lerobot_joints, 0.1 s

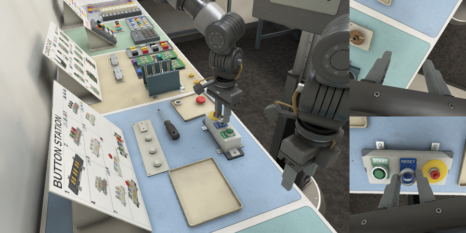R joints 90 -1 -118 106 -63 -8 -162, 400 -25 92, 0 0 -100, -4 -100 0, 27. L joints 100 40 -117 110 -69 1 -117, 486 292 171, 0 0 -100, -100 10 0, 56. Torso joints 865. Base. Camera 862 434 617, -41 -67 -62, -82 57 -8
{"right_j1.pos": 90.0, "right_j2.pos": -1.0, "right_j3.pos": -118.0, "right_j4.pos": 106.3, "right_j5.pos": -63.0, "right_j6.pos": -7.6, "right_j7.pos": -162.3, "right_grip.pos": 25, "left_j1.pos": 100.2, "left_j2.pos": 39.8, "left_j3.pos": -116.5, "left_j4.pos": 109.8, "left_j5.pos": -68.6, "left_j6.pos": 0.9, "left_j7.pos": -117.2, "left_grip.pos": 51, "t1.pos": 865.3, "forward.pos": 0.0, "left.pos": 0.0, "turn_left.pos": 0.0}

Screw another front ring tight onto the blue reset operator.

{"right_j1.pos": 89.7, "right_j2.pos": -1.1, "right_j3.pos": -118.2, "right_j4.pos": 106.1, "right_j5.pos": -62.9, "right_j6.pos": -7.9, "right_j7.pos": -162.3, "right_grip.pos": 16, "left_j1.pos": 100.2, "left_j2.pos": 39.8, "left_j3.pos": -116.5, "left_j4.pos": 109.9, "left_j5.pos": -68.6, "left_j6.pos": 0.9, "left_j7.pos": -117.1, "left_grip.pos": 51, "t1.pos": 865.3, "forward.pos": 0.1, "left.pos": 0.0, "turn_left.pos": 0.0}
